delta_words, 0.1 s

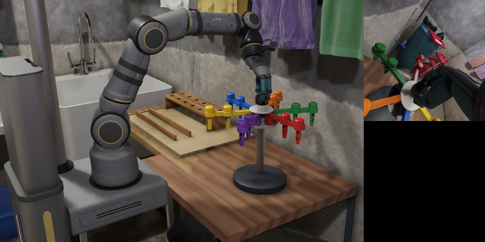R 212 364 1169, -1 100 0, 17 0 -99, 28, tips 12 18 104, 18 60 106, 3 58 105. Base. Camera 632, -1 34 94, 100 3 0

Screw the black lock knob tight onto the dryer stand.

R up 1 ccw 3 close 15t502511498i499491498m501497499 B500500500
